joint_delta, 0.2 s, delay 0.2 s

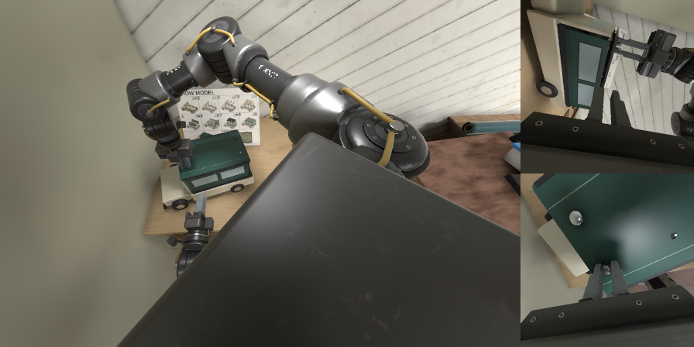R joints 92 20 -113 83 -68 5 21, 569 -191 221, 0 0 -100, -74 -67 0, 15. L joints 12 11 -74 103 25 -15 -78, 413 -136 217, 67 -74 -7, 6 -3 100, 13. Torso joints 926. Base. Head -52 57. Camera 93 -55 788, 33 -42 -84, -79 -62 0

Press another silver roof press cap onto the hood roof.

R496495497489499503495510 L500500500500500501500500 B500500500 E500500
